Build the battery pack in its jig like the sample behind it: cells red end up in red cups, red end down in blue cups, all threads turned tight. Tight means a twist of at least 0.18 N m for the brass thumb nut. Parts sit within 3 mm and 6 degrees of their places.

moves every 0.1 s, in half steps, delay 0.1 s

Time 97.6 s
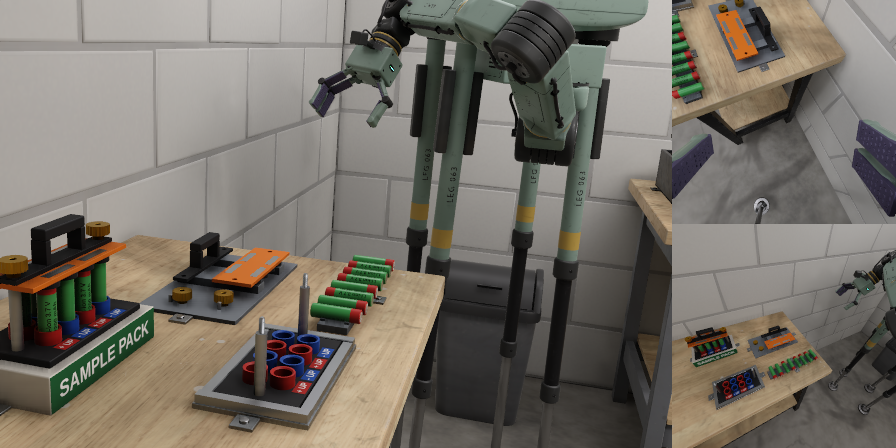C515 R507540583456580459424492565120e575502529

hold
B501498500
B502493500
B505485500
B507478500
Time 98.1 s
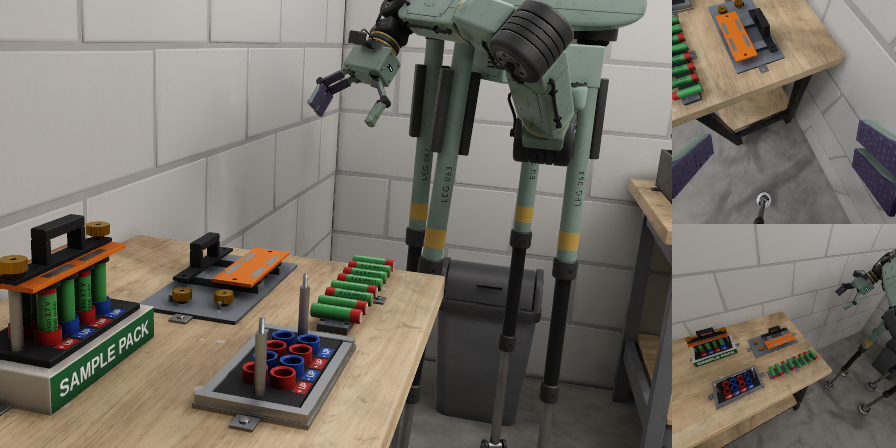C515 R505540582456579459424492565120e574502528

B509471500
B511467500
B512463500
B512461500
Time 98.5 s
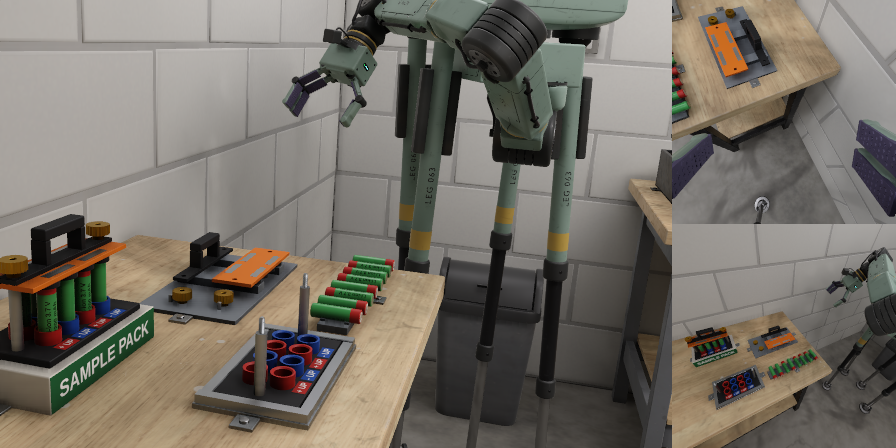C515 R493540576456579459424492565120e563502523

B512461500
B512462500
B512465500
B511468501
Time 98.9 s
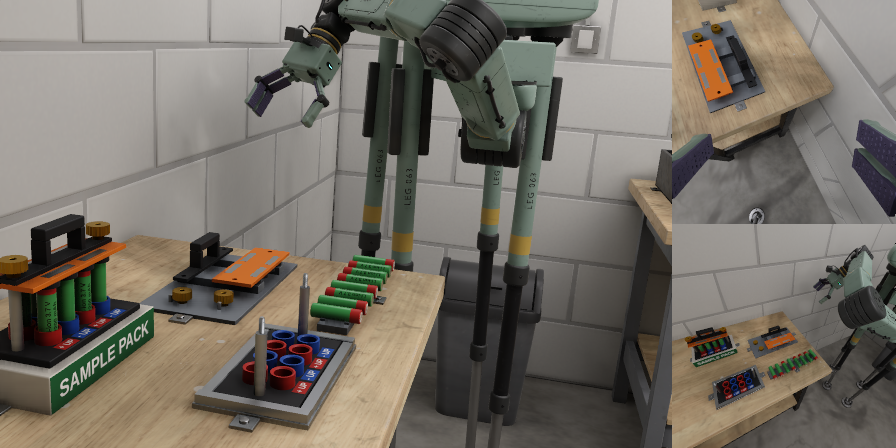C515 R477540569456580459424492565120e547502515

B509473501
B507478500
B504485499
B502492500
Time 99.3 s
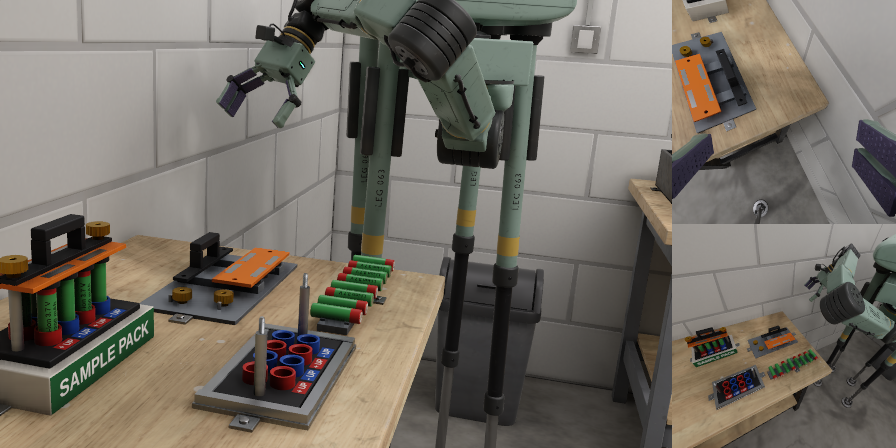C515 R466540563456580459424492565120e536502509

hold
hold
hold
hold
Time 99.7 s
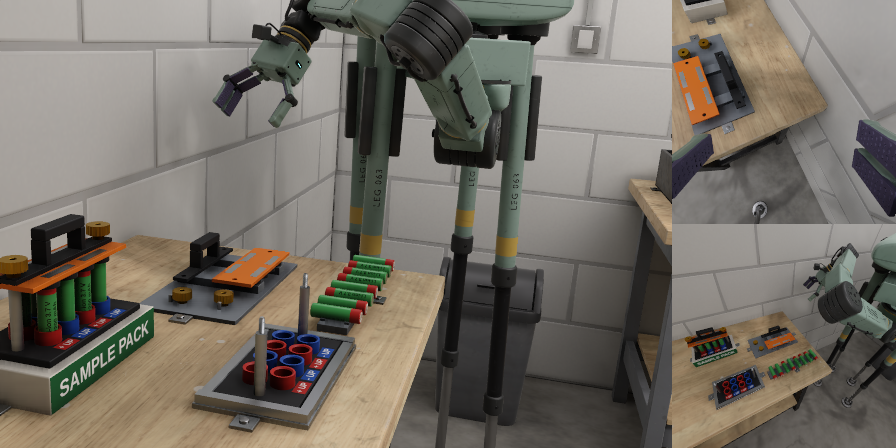C515 R465540563456580459424492565120e534502509

hold
R500500500500500500460
R502500498500500500460
R506502492500502500460
R513508477500508500460
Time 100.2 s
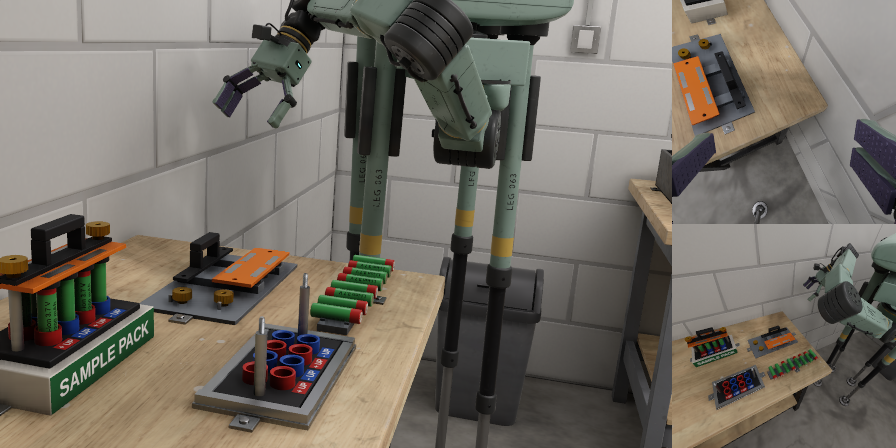C515 R466540562456580459424492565115e534502508

R524514461498512500460
R537520440498518500460
R546524423498524502460e623572443
R555530407498530502460e661588451
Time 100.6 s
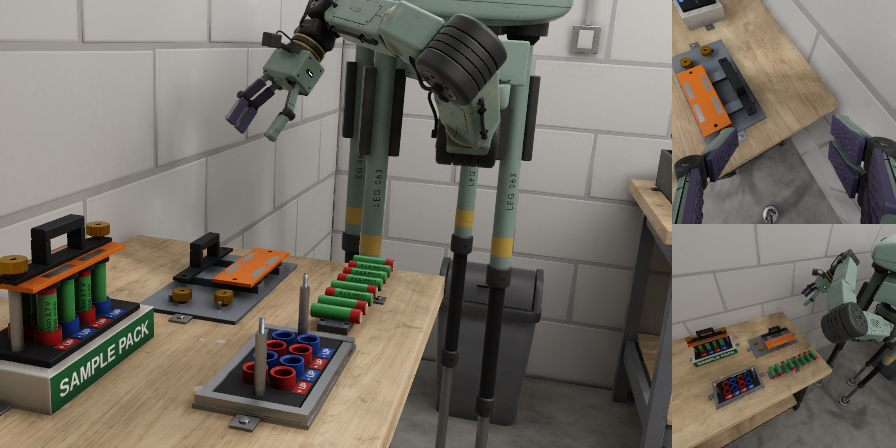C515 R472544552451579463433492573080e545510501

R556532403496530500460
R560532400496532500460
R562534396496532502463
R564534394496534502500e638650536
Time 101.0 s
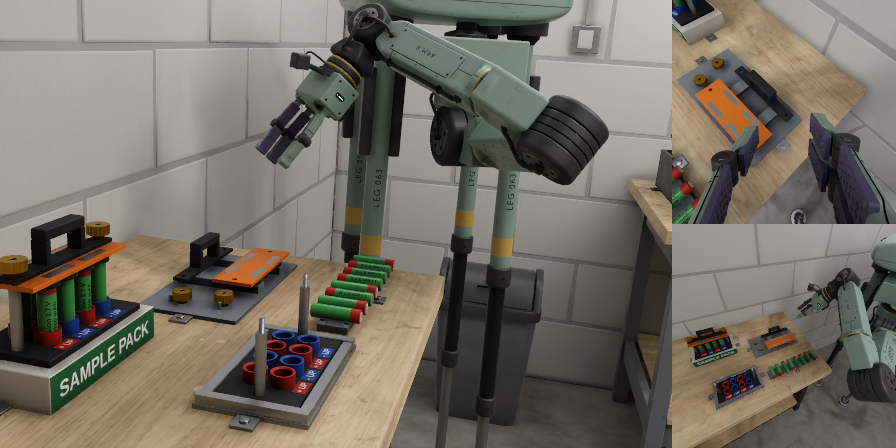C515 R485551531442578474452493587044e580534493

R562534394496534500500e609634552
R562534394496532500500e588620559
R560534396496532500500e563596556
R562536392494534500500e545578551
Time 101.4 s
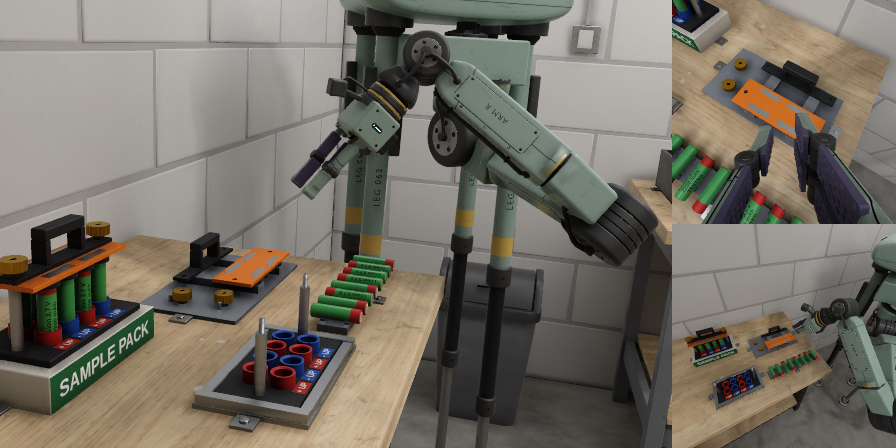C515 R498558508436576488475494597020e606564504

R562536392494534500500e530558540
R560534398496532500500e513536525
R560534396496534498500e505520512
R556534401494532498500
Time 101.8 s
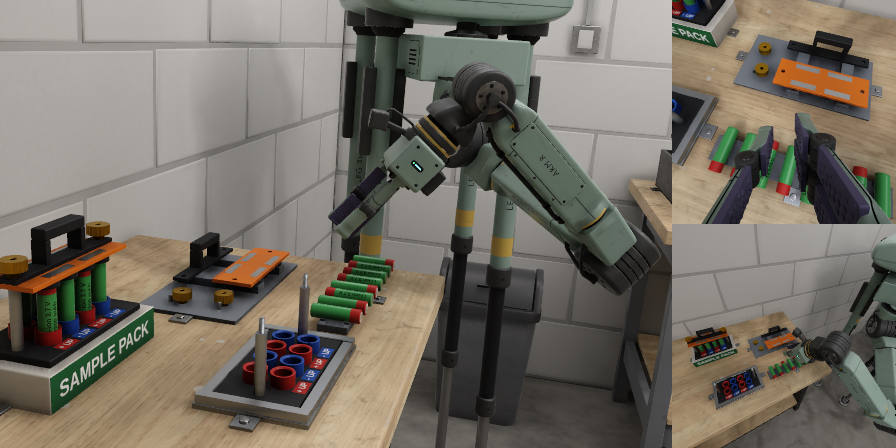C515 R512566485434575503500496600020e613578513

R551536405494530500500
R534536428496524500500
R519536445496518498500
R502532466498512498500
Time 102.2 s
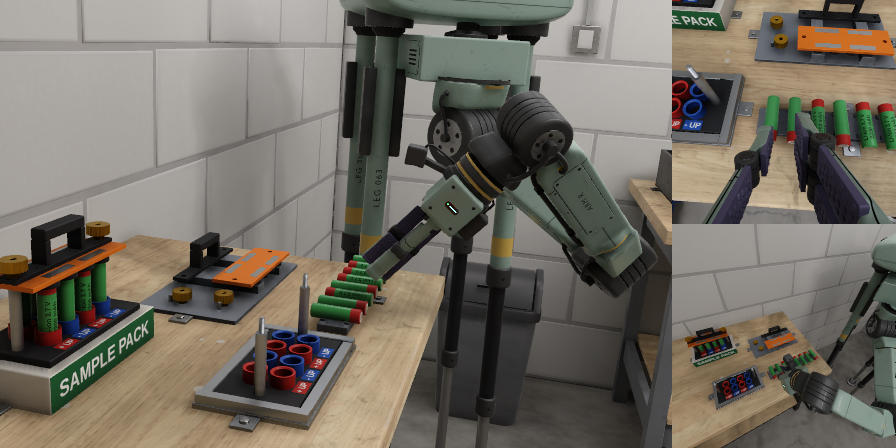C515 R522574466435575515521499598020e612579512

R493524484498506498500
R492516496
R492508500
hold
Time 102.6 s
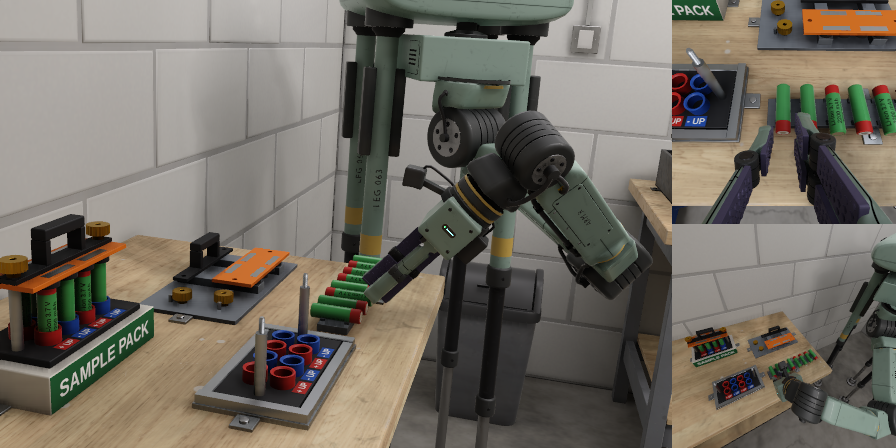C515 R521578463436575517525499597020e610580511

hold
hold
R498500500
R494504500
R486514503
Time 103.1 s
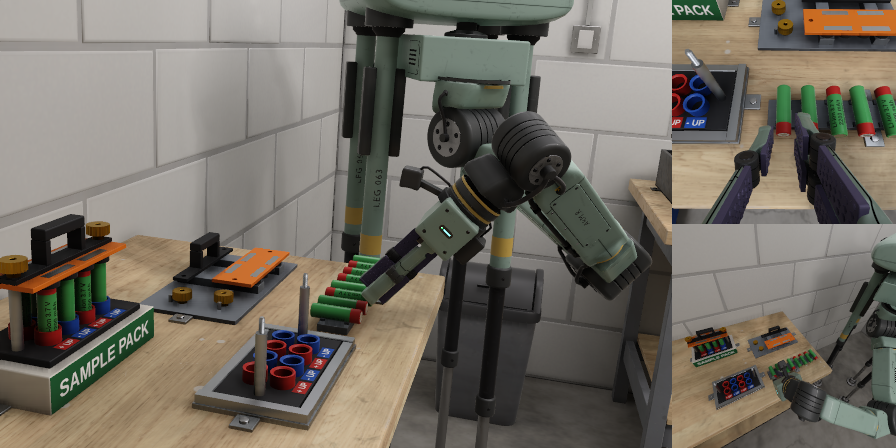C515 R520579463436575517525500597020e609580511

R478522505
R476526505
R478526505
R484520505
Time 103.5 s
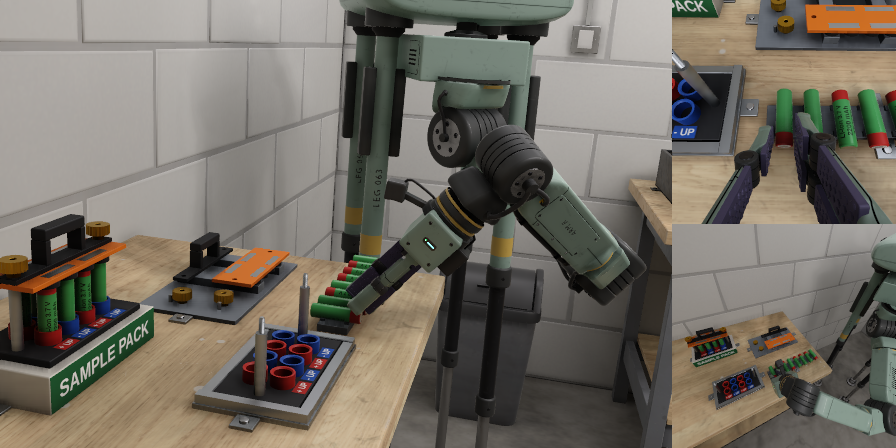C515 R515583464437575517525500597020e608582511

R490512503
R496506502
hold
R500500500
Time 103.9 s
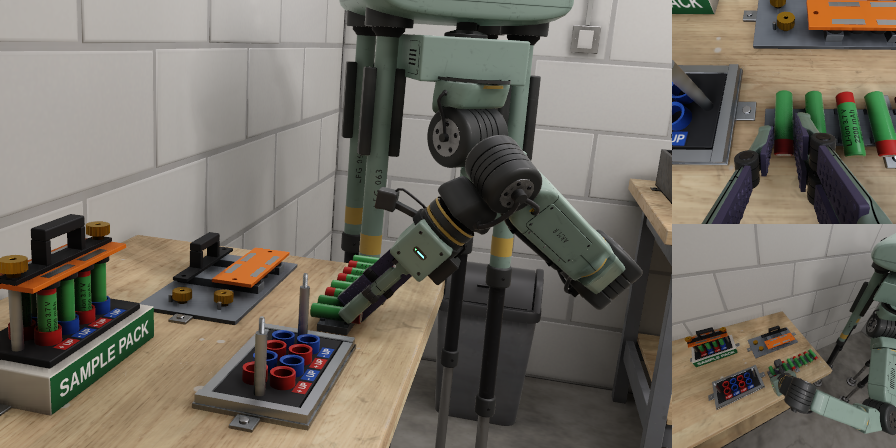C515 R514586465437575517525500597020e607584512

hold
hold
hold
R500500500500500500492
hold
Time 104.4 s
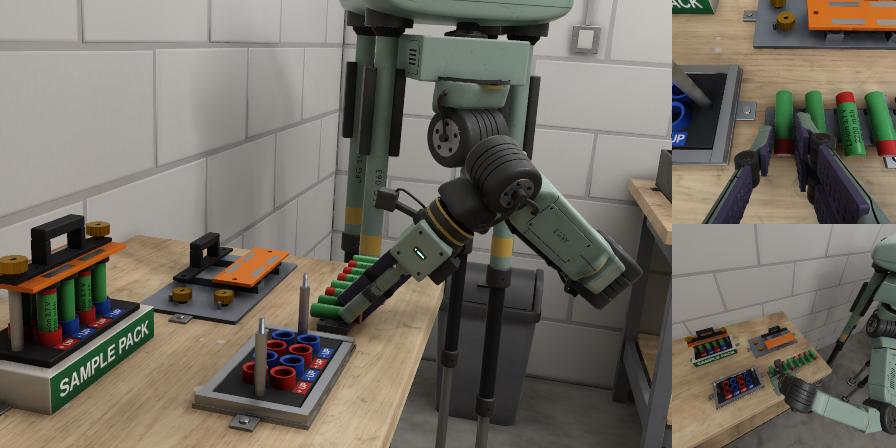C515 R514586465436575517525500597020e607584512

hold
hold
hold
R500500500500500500492
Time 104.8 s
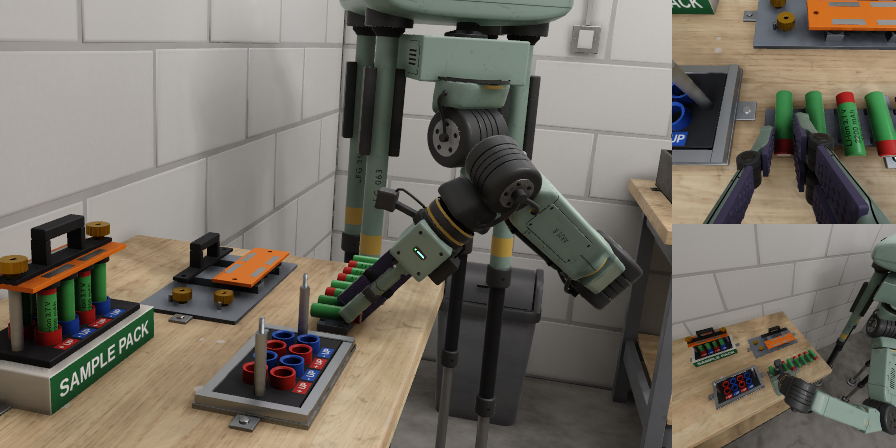C515 R514586465436575517525500597018e607584512

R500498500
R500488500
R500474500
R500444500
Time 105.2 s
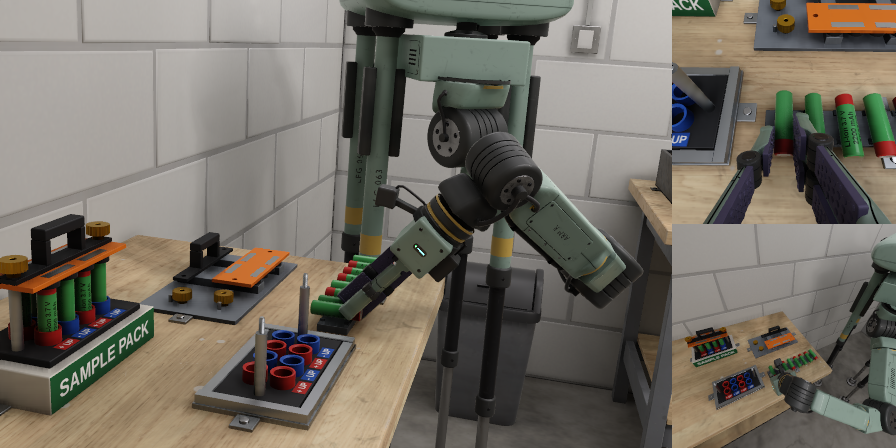C515 R514584465436575517525500597017e607583511

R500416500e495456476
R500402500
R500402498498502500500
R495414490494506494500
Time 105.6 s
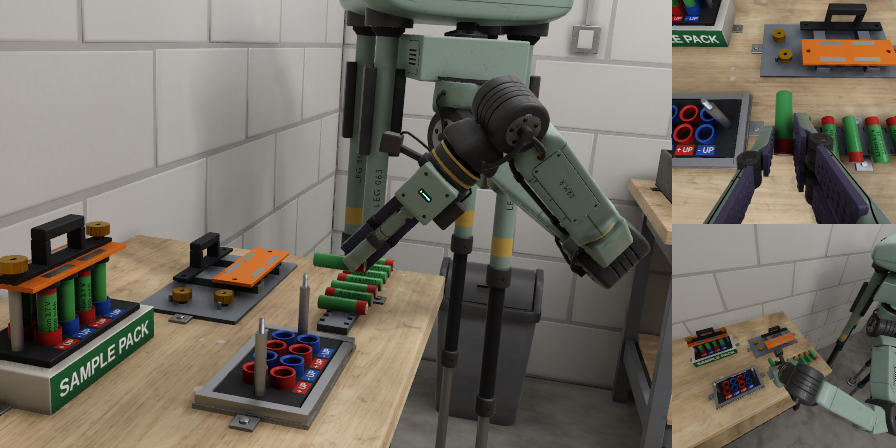C515 R514566465437576516525500597017e606574506

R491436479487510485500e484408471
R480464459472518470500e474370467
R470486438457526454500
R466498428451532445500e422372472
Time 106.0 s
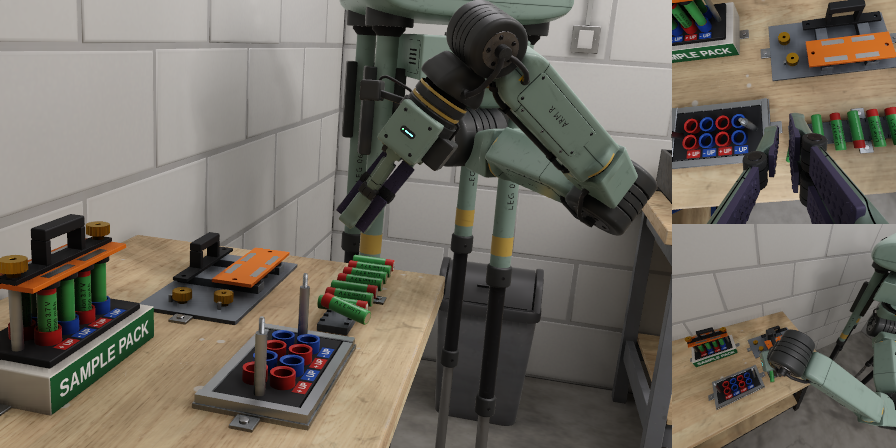C515 R511554458452587510536509593010e602552500

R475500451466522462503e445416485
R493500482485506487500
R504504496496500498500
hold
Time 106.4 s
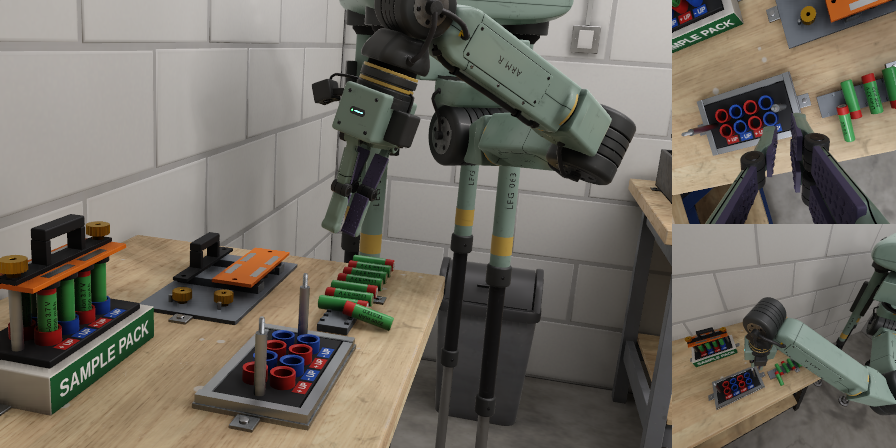C515 R507554450473596497551517585013e591534496

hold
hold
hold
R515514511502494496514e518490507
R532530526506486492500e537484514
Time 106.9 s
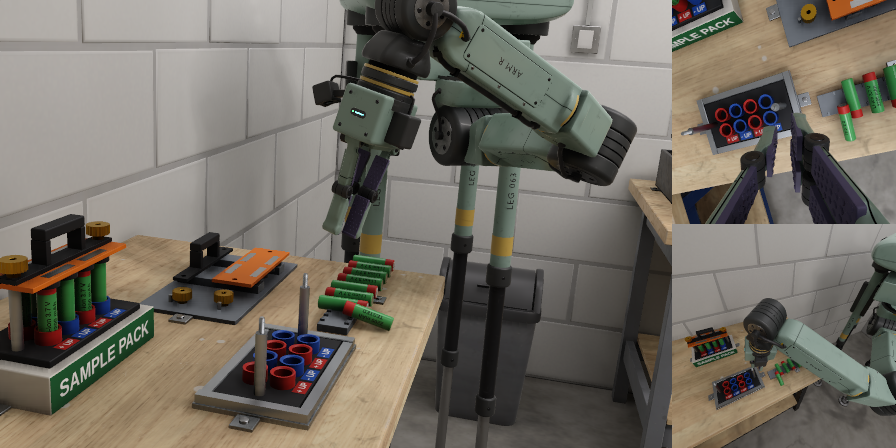C515 R507554450473596497551517585013e591535496

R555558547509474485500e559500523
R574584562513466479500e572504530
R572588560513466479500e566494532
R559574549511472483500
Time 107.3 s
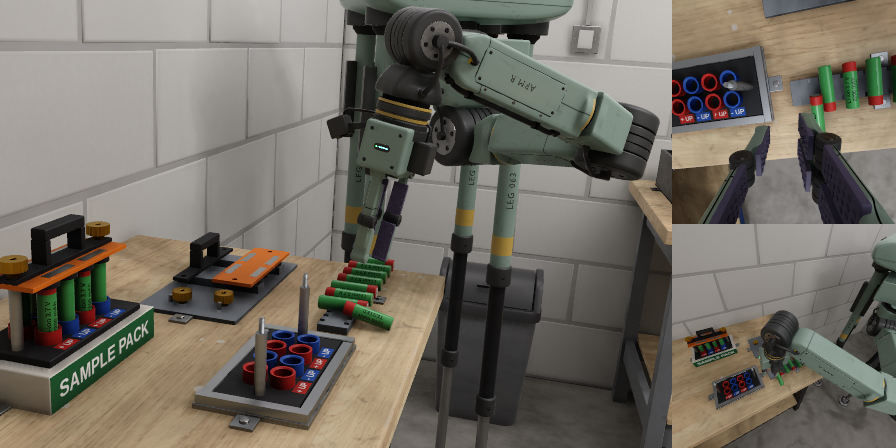C515 R518566459484599498536507593027e603534501

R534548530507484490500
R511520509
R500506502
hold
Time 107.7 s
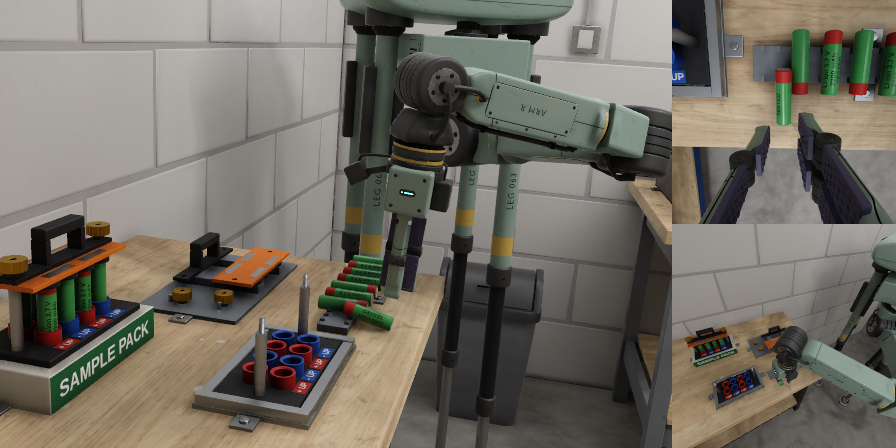C515 R526577466492600502524500597027e610534504

hold
R500502498500500502500
R500504498502498502500
R500512500502498502500
R498522500
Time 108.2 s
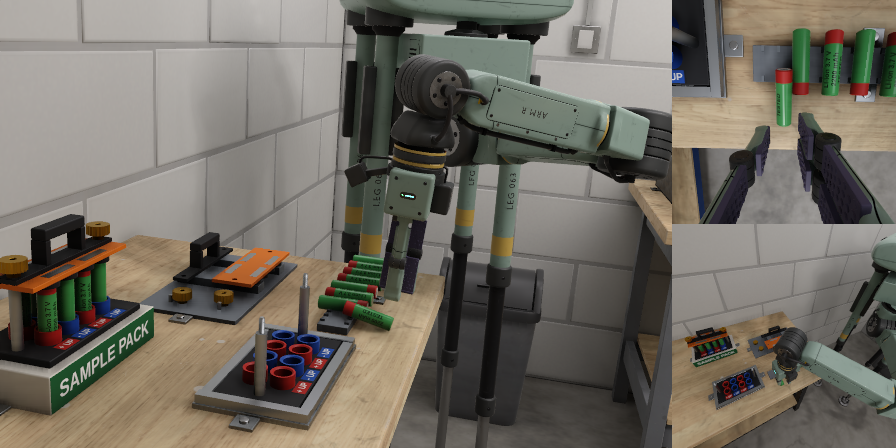C515 R526578466491600502523500597027e610535504

R496530500
R496532500
R496532502
R498530502
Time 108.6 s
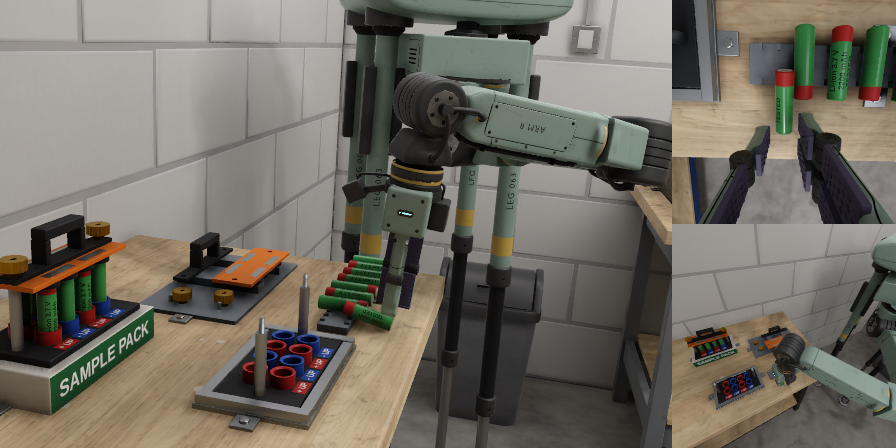C515 R525584466491600503523499597027e610538504

R498522500
R500510500
hold
R500500500
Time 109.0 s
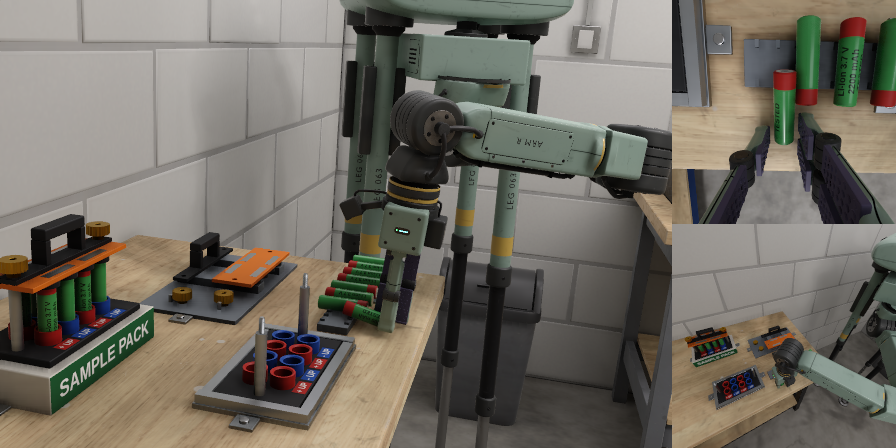C515 R525588466491600503523499597027e611540504

hold
hold
R500500500500500500486
hold
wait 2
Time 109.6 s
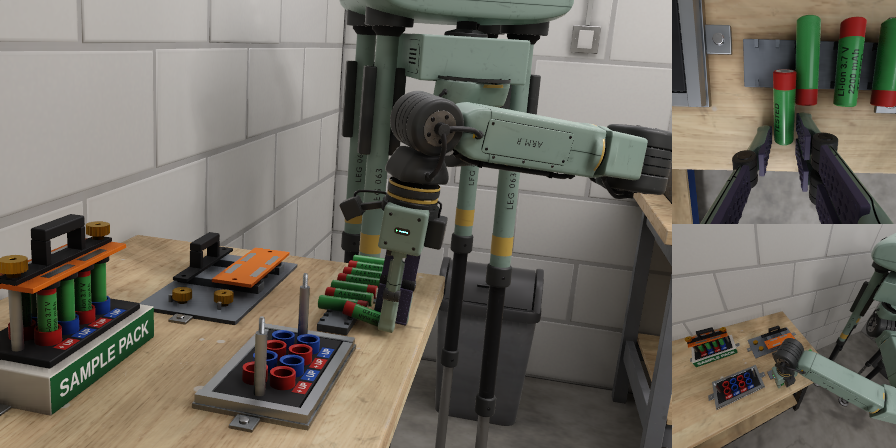C515 R525588466490600503523499597019e611540504

hold
hold
R500498500500500500492
R500486500
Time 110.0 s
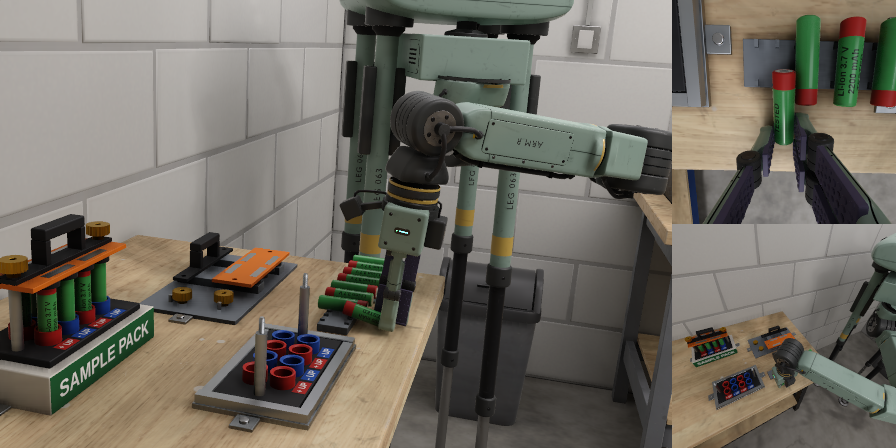C515 R525588466490600503523499597017e611540504

R500472500500498500500
R500454502500490500500
R498442504502478500500
R495452510506458500500
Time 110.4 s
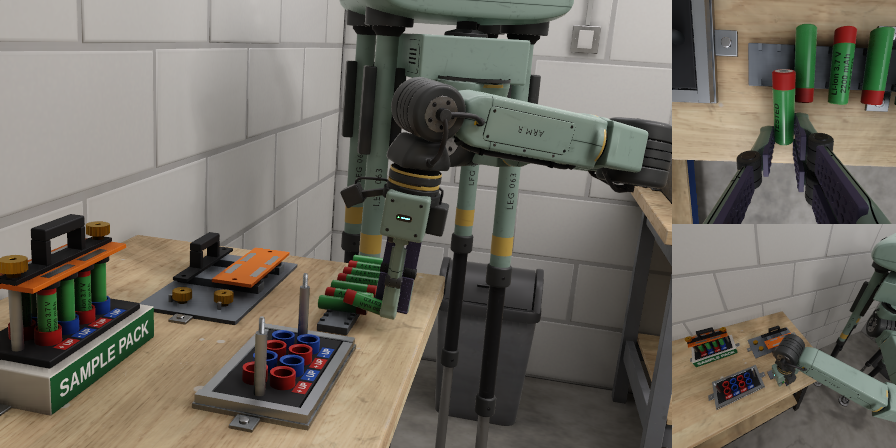C515 R525583466490600502520500598017e610537504

R493472514508436498500
R487488517510416497500
R481494521512402497500
R477496521514396497500
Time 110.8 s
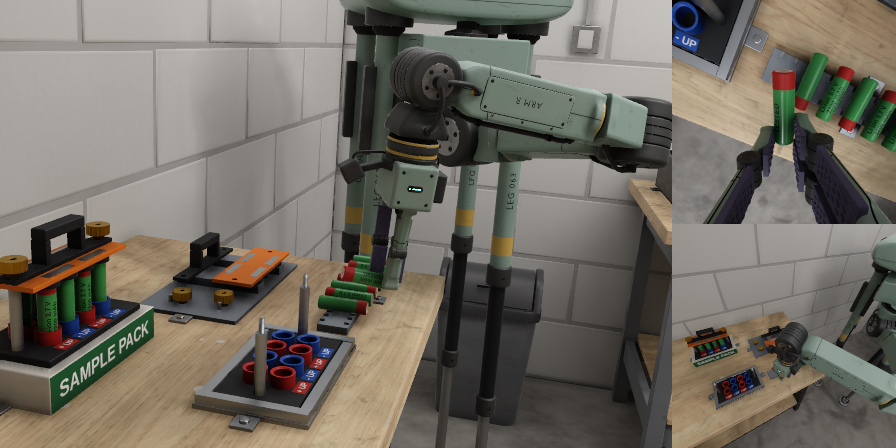C515 R523575469490599503474494596017e609530504

R473494518514390497500
R469494514514388497500
R465494510514388497500e478474495
R462494504512390497500
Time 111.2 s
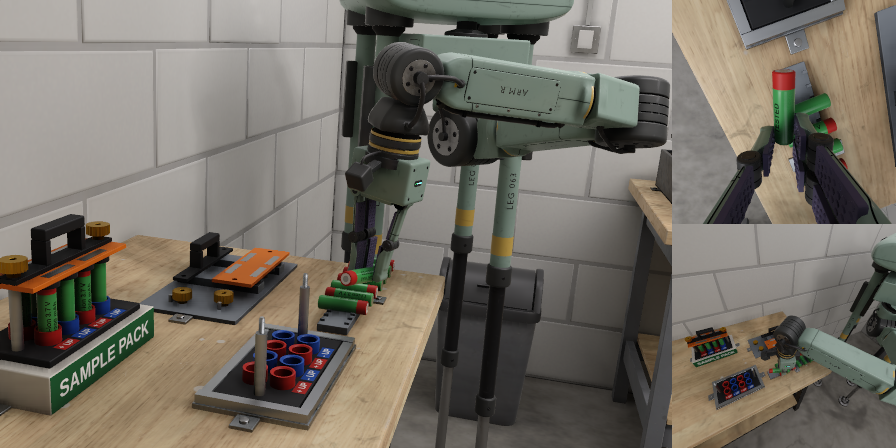C515 R517574473489599505412488547017e606523504

R464494500512392497500
R466494494512392497500
R465494490514390497500e468472496
R467496486514392497500e471496490
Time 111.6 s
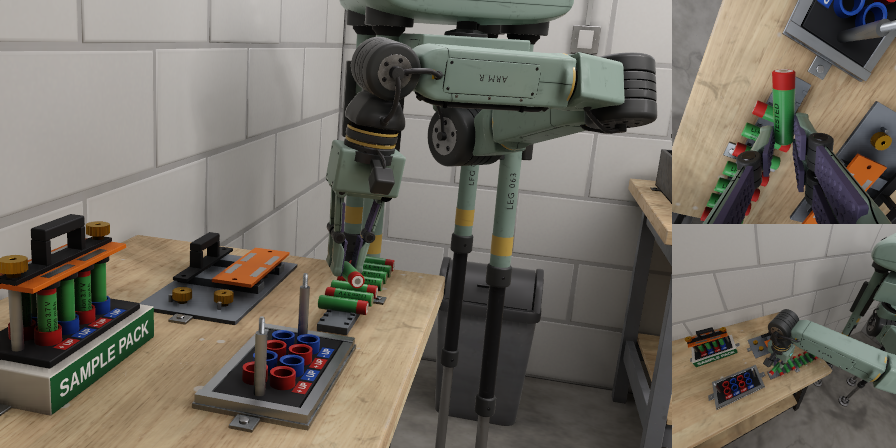C515 R509573473488599505406490467017e600516504

R471502482512398497500e473500490
R477516483510414497500e478494493
R485526485506432498500e484496495
R491534490504456500500e492502496
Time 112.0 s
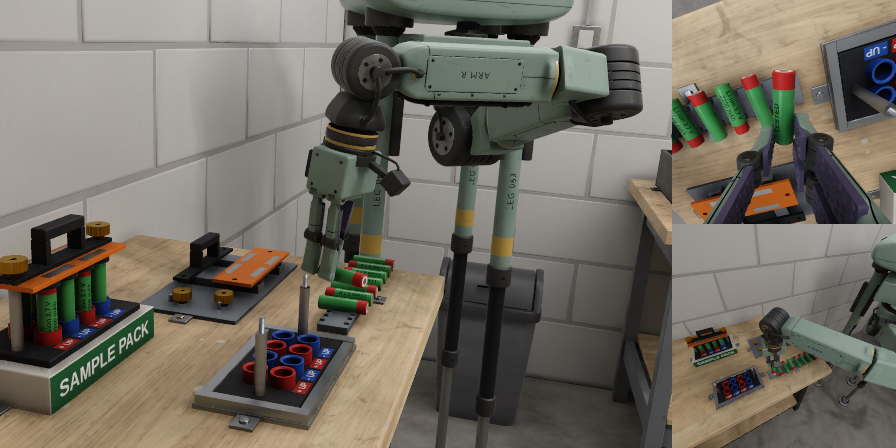C515 R503574469487599505453498412017e594515502

R496536494502476500500e498508496
R498526498
R500516500500498500500
hold
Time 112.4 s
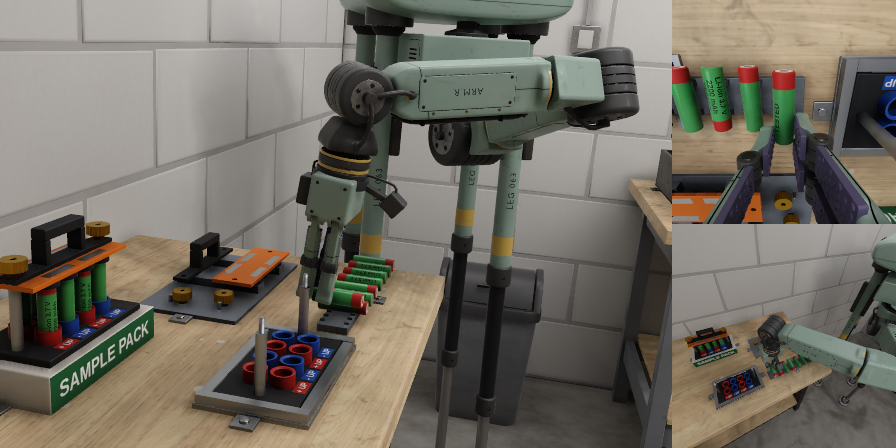C515 R501581468486599503474500403017e593516501

R500502500
R500500500
hold
R500500500500498500500
R500504500500498498500
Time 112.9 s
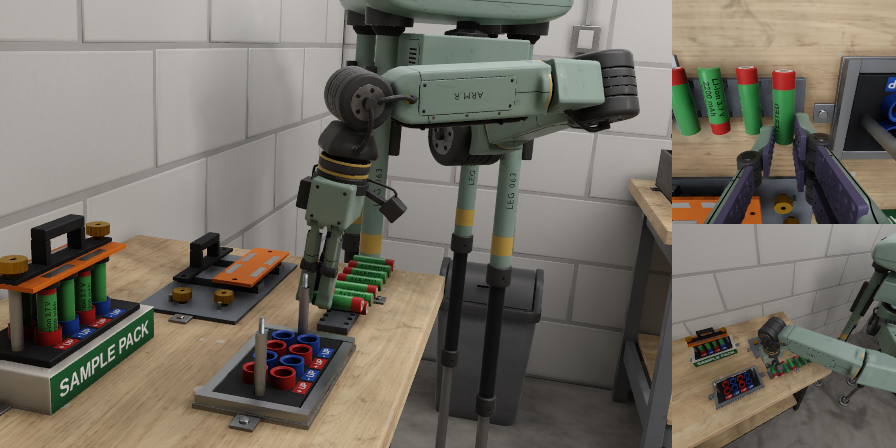C515 R501582468486599503474500403017e593516501

R500508500
R500510500500500498500
R500510500
R500508500
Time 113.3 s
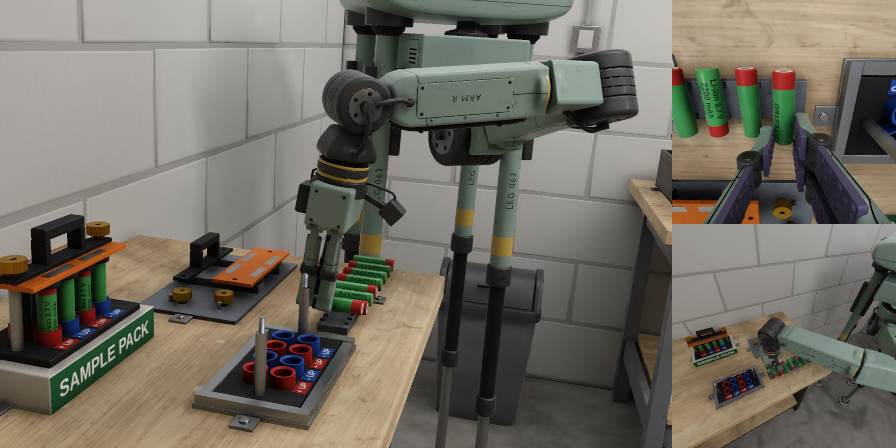C515 R502583468487599503475500403017e593517501

R500508500
R500510500
R500510500
hold
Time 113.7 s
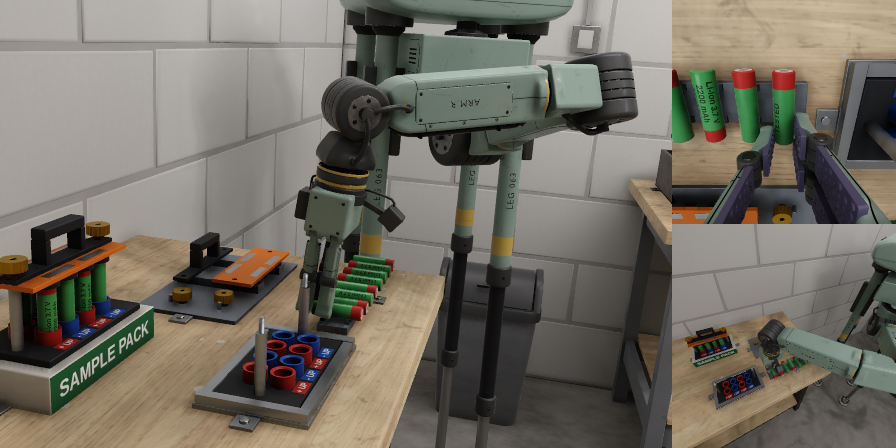C515 R501585468487599503475500403017e592517500

hold
R500502500500500500510
R500502500500500500503
R500500500
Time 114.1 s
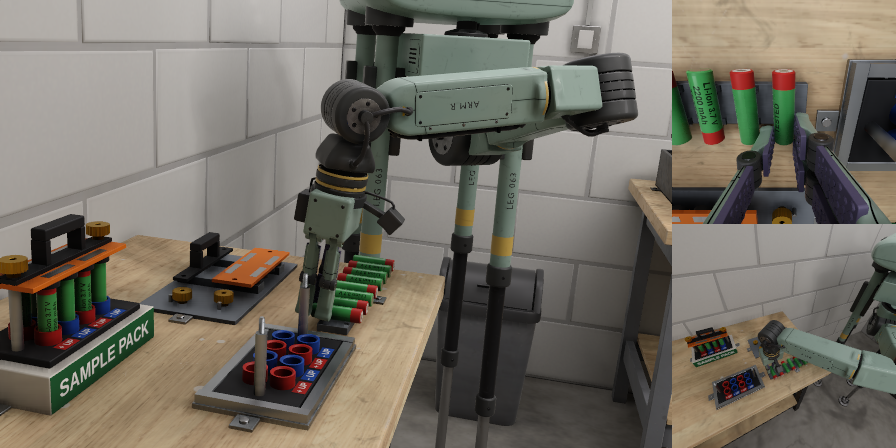C515 R501586468487599503475500403018e592518500

R500488500
R500474500500502500500
R502458500496510500500
R506448500492520502500
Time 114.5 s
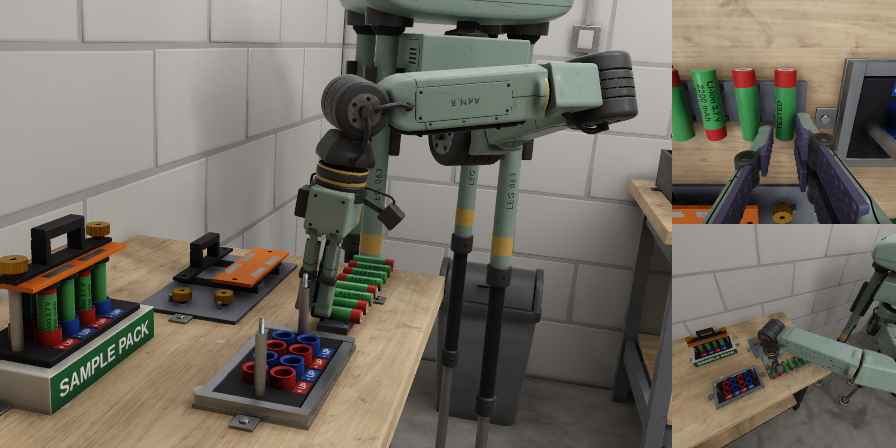C515 R501584468488599503474500403020e592516500

R512458499482540505500
R518476497474560507500
R522488495467578510500
R526496494461590510500
